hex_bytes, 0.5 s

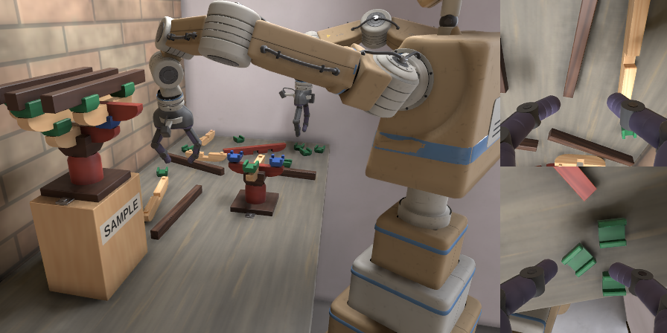R 186 398 1347, 0 100 -1, 46 0 89, 45, tips 0 -31 146, 0 30 146. L -177 347 919, 2 97 26, -100 2 1, 41, tips 0 29 146, 0 -28 147. Base. Camera 487, 0 37 93, 100 -1 0

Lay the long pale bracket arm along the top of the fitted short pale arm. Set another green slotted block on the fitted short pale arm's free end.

8DC9869257FC7F6644A3F8008008008008008008D1B50B15800800800ABA800800800800800800801802802
